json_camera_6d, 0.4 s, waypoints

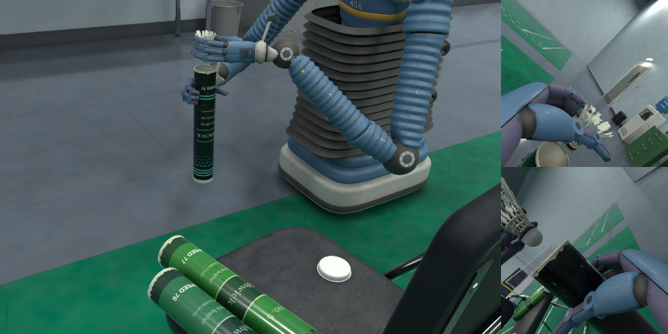R -126 -227 1531, 38 48 -79, -92 13 -37, 73, tips 15 -4 143, 23 83 142, 6 84 143, -11 87 138. L -128 -377 1466, -81 -33 47, 58 -38 72, 55, tips 17 -10 144, 25 -83 143, 7 -77 144, -11 -103 137. Camera 1080, 7 -86 -50
{"right": {"position": [-0.126, -0.227, 1.531], "rotation": [0.073, -0.867, -0.492, -0.922, 0.130, -0.366], "gripper": 0.073, "thumb": [0.015, -0.004, 0.143], "index": [0.023, 0.083, 0.142], "middle": [0.006, 0.084, 0.143], "ring": [-0.011, 0.087, 0.138]}, "left": {"position": [-0.128, -0.377, 1.466], "rotation": [0.063, -0.864, -0.500, 0.577, -0.377, 0.724], "gripper": 0.055, "thumb": [0.017, -0.010, 0.144], "index": [0.025, -0.083, 0.143], "middle": [0.007, -0.077, 0.144], "ring": [-0.011, -0.103, 0.137]}}

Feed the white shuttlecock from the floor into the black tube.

{"right": {"position": [-0.126, -0.227, 1.531], "rotation": [0.074, -0.867, -0.493, -0.922, 0.130, -0.366], "gripper": 0.057, "thumb": [0.015, 0.007, 0.145], "index": [0.023, 0.073, 0.141], "middle": [0.006, 0.080, 0.142], "ring": [-0.011, 0.083, 0.137]}, "left": {"position": [-0.130, -0.357, 1.478], "rotation": [0.068, -0.861, -0.504, 0.584, -0.376, 0.719], "gripper": 0.041, "thumb": [0.018, -0.013, 0.145], "index": [0.024, -0.078, 0.142], "middle": [0.007, -0.075, 0.143], "ring": [-0.011, -0.103, 0.137]}}
